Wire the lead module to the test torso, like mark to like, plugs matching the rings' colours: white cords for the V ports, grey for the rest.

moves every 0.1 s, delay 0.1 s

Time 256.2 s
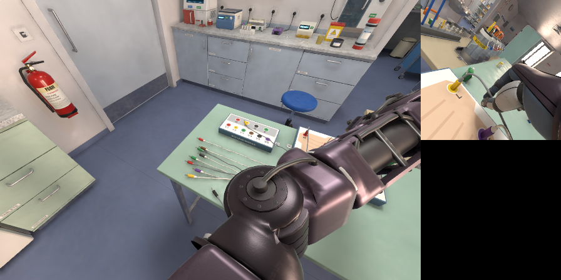C548 R656622333533594493592466481000t513533605i515542605m505537562r491534555l482533549e585547299 E444548

hold
Rt501509497i501494498
Rt502513496i502490496m500500497r500500498l501500499
R498499499l501500498
R495492495r500500498
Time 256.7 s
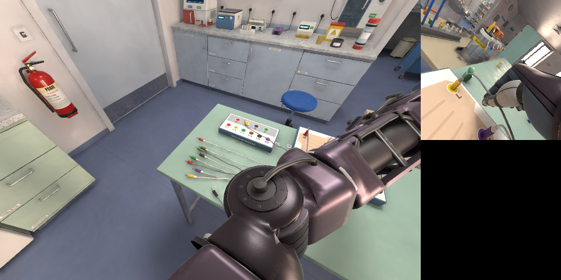C548 R656622333533594493592466481000t512536605i514544606m505537562r491534555l482533549e585547299 E444548

R492483490m500500497r500500498l500500498
R488481486r500500498l500500498
R484484484m500500497r500500498
R481488483m500500497r500500498l500501498
R479491482r500500498
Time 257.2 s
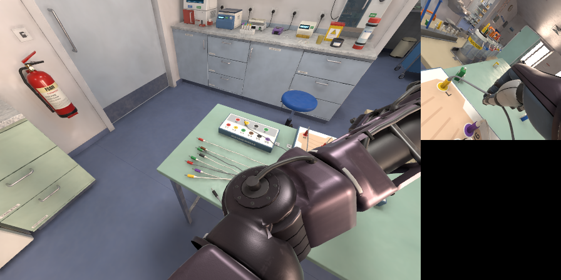C548 R651616328533594493592466481000t512537605i515544606m505537557r492534551l482533546e585537294 E444548

R478494483m500500498l500501498
R478495482r500501498
R477496483
R476496485
R474498491r500501499
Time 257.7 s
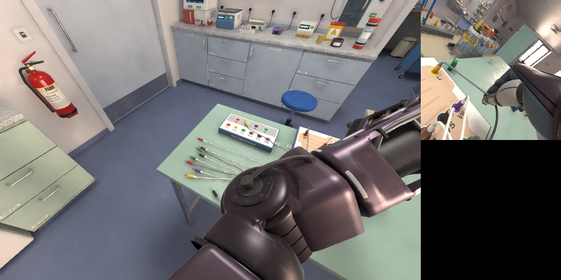C548 R641613320533594493592466481000t513537605i515545606m505537555r492534549l482534544e584528288 E444548

R474498498
R476500507
R479501514
R484501518
R489501517
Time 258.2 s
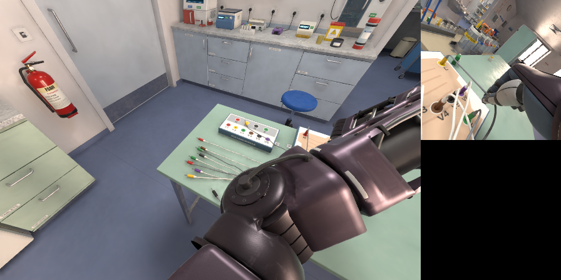C548 R630613321533594493592466481000t514538605i515545606m505537555r492535548l482534544e582525290 E444548

R493501511
R496500505
hold
R498500500
hold
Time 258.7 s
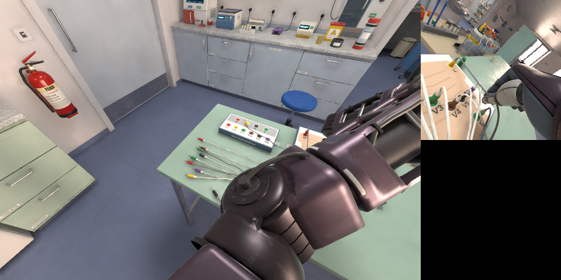C548 R628614326533594493592466480000t514538605i515545606m505537555r492535548l482534544e581526293 E444548

R495503501
R492506503
R493505503t500506498i501491497m500500501r500500501l500500501
Rt499496500i499500499m500500504r500499503l500500502
Rt499488499i499508499m500499506r500499507l500499503
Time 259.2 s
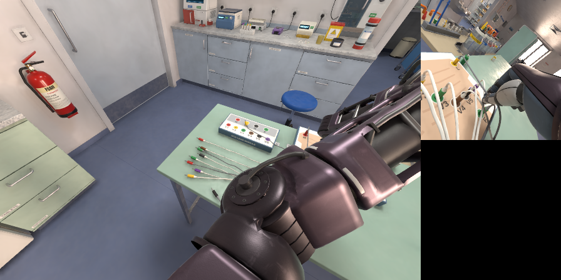C548 R626616327533594493592466481000t514538605i515545606m505537555r492535548l482534544e581528295 E444548

R497499499t499486499i498510499m500499506r500499506l501499505
Ri498510499m500500504
Ri499506500l501499502
Rt500498500i500501500r500500501l500500501
R499498500
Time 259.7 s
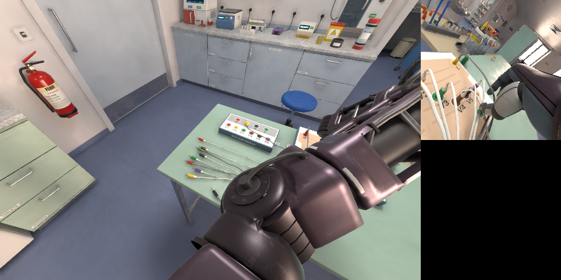C548 R626616327533594493592466481010t513524604i513556605m505537562r492534555l482533549e582528295 E444548

R497487500l500500501e495490500
R495473500e488477501
R493467501e486473498
R492468502e487476498
R494479502e490485500
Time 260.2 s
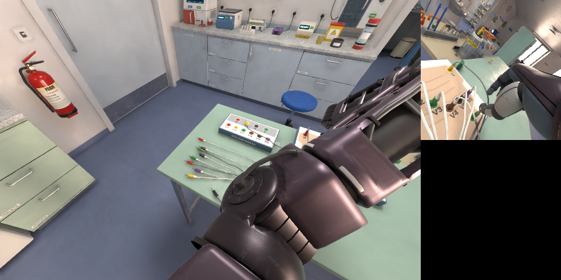C548 R624605328533594493592466481010t513524604i513555605m505537562r492534556l482533550e578520294 E444548

hold
hold
hold
R512501500500502501500t500496500i500503500
R527502501501504502500
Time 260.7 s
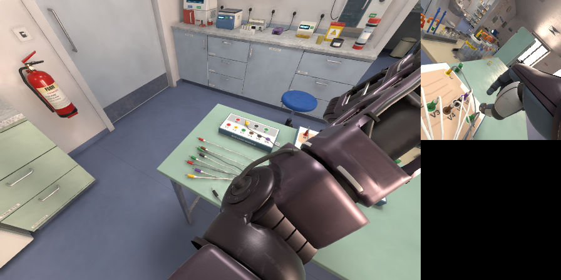C548 R624602328533594493592467480010t513524604i513555605m505537562r492534556l482533550e575516294 E444548

R539504504501505503500
R545505505501505503500
R545505506501505502500
R543505505501504502500
R537504505501504502500
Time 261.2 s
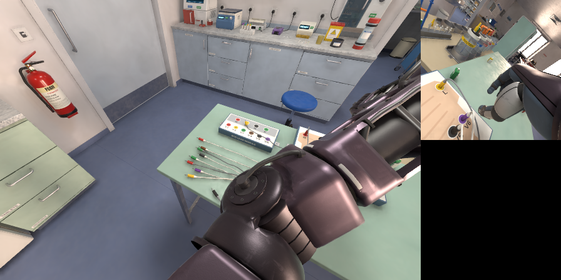C548 R646605331527596491592472471015t513520604i513558605m505537562r492534556l482533550e580526296 E444548

R529503504501504501500
R516501502
R504499500500500500500
R498499499
hold
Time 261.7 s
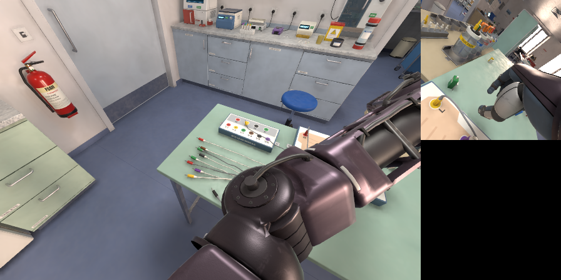C548 R657606332524597491591475467015t513520604i513558605m505537562r492534556l482533550e584538298 E444548

hold
hold
hold
R498499500
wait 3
R496513502t500503500i500499500
R494527504t500507499i500494499m500500499r500500498l500500499
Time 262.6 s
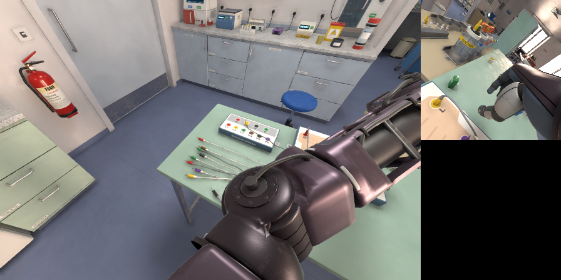C548 R657607332524597491591474467015t513520604i513558605m505537562r492534556l482533550e584538298 E444548

R496534504t500502500i500499500m500500501r500499500l500500499
R499536502t500506499i500495499m500500499r500500499e503534504
R501530501t500498501i500502501m500500501r500500501l500500501e505536499
R501521499l500500501e504529496
R500510498
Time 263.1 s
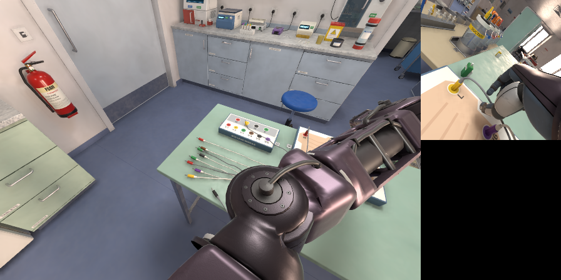C548 R657624334524597491591475467008t513525604i513555605m505536562r492534555l482533550e585552300 E444548

R499502498t500498500
hold
Rt500506500i500494500
Rt500506500
Ri500494500
Rt500505500i501494500
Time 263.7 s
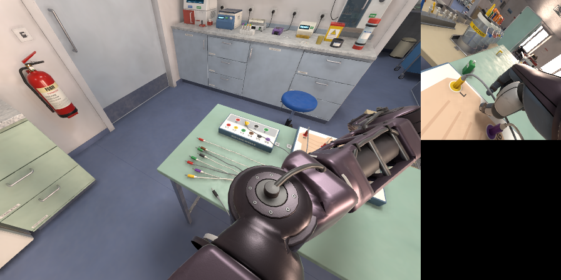C548 R657626334524597491591474467006t513526605i513553606m505537562r492534556l482533550e586556300 E444548

Rt500505500i501494500
Rt500505500i501494500
Rt500505500i500494499
Rt500505500
Rt500505498i501494498m500500499r500500499l500500499
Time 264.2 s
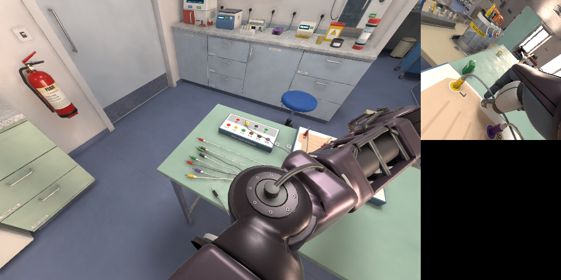C548 R657626334524597491591474467000t513533605i514544606m505537562r492534556l482533550e586556300 E444548

Rt501510496i502490496m500500498r500500498l500500498
Rt500505498i501494498m500500497r500500497l501500498
Rm500500497l501500498
Rm500500497r500500498l501500498
Rr500501498
Rl500501499
Rm500500499l500501499
R498498498
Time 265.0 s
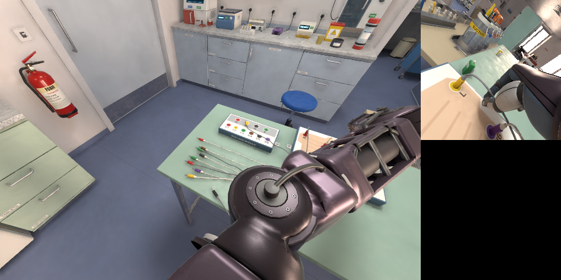C548 R657626334524597491591474467000t512534605i514543605m505537558r492535551l482533547e586556300 E444548

Rt501504498
hold
hold
R504496489i501496499e506503490
R509494479e510502479
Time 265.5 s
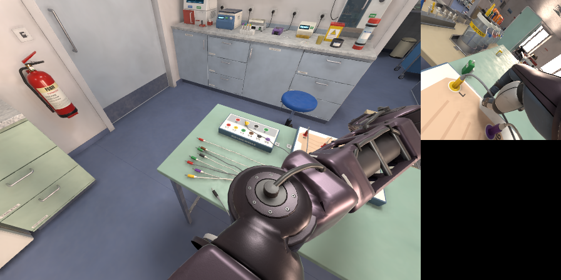C548 R657626333524597491591474467000t512534604i514543605m505537557r492535551l482534546e586556299 E444548

R506495473t500506498i501494498e511498473
R501496472t501511496i502489495m500500499r500500499l500500499e509492476
R496497472t501513496i502488495m500500498r500500498l500500498
R492499473m500500497
R491499473i500488495r500500498l500500498e503484485
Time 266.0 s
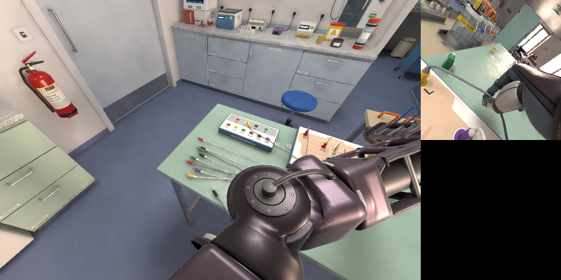C548 R659624319524597491591474467000t513535604i517542605m505537556r492535550l482534545e590551287 E444548

R491500472i499488495m500501498r500501498l500501499e501484484
R490500473l500501499e501487484
R488500473i496492496m500501499
R487500474t503509497i497492496r499501499
R487501475t503509497m500500499e499488489
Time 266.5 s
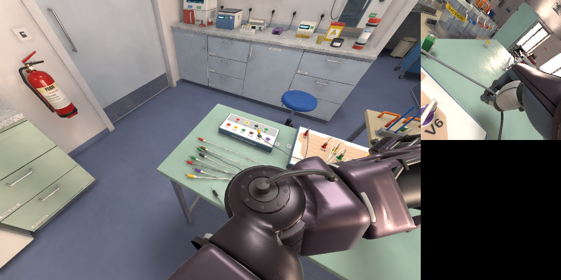C548 R654625305524597491591474467000t510540603i519537604m505538553r492536548l482535543e591542277 E444548

R487501476i499491496l500500499e497485496
R488501478e497487500
R491500486t507509497i502491496e498492501
Rt506509497
hold
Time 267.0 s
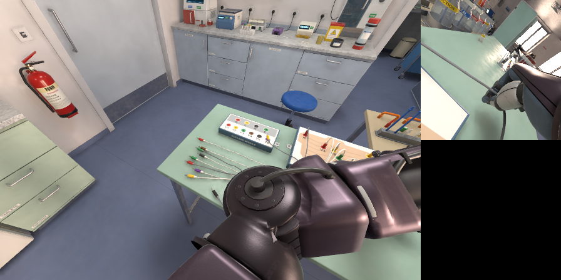C548 R650626295524597491591474467000t507540602i516536603m505538553r491536547l482535542e590536274 E444548

hold
hold
Rt507510497
hold
R499499499
Ri502492496 B499500500
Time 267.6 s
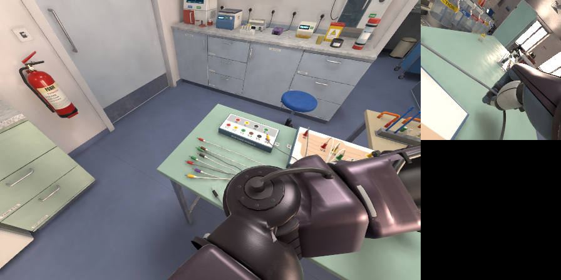C548 R650626295524597491591474467000t506540603i515536603m505538553r491536547l482535542e590536274 E444548

B493500500
B483500500
Rt507510497 B473500500
B464500500
B456501499
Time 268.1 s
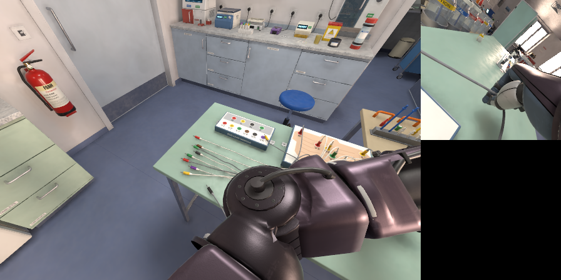C548 R650626295524597491591474467000t506540603i515536603m505538553r491536547l482535542e589536274 E444548

B450501499
B447500500
B444500500
B442501499
B444501499
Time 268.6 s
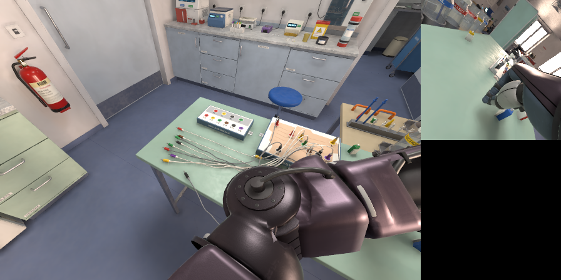C548 R650626295524597491591474467000t506541603i515536603m505538552r491536547l482535542e588536276 E444548

B446500500
B449500501
Rt506496501i499506502m500499504r500499503l501499503 B455500500
Rm500499506r500498505l501499505 B462500500
Rt506500500i500502501m500499507r500498505l501499505 B470500500
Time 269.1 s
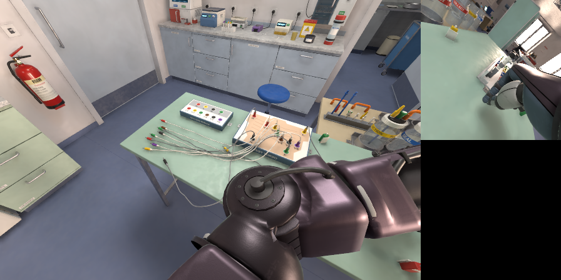C548 R649626296524597491591475467000t506540603i515538604m505537554r491536548l482534544e588536276 E444548

Rt506502500i501499500m500500504 B480500500
Rm500500501r500500501l500500501 B490500500
Rt505498501i500503501
Rt504497501i500505501m500500501r500500501l500500501
Rm500500502r500500502
